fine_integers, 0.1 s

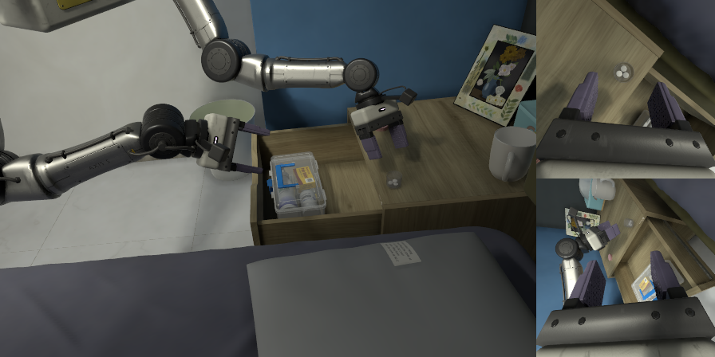R 495 -62 672, 63 64 -44, 9 -62 -78, 60. L 643 216 554, 50 -25 -83, -45 -89 0, 66. Camera 922 -577 1100, -50 63 -59, 82 56 -10
49460,-6184,67220,-21079,2678,-7983,6000,64319,21641,55390,28064,-6622,8510,6600

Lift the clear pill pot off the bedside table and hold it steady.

49621,-5491,66802,-21073,2271,-8453,6000,64794,21478,54491,28063,-6627,8508,6600
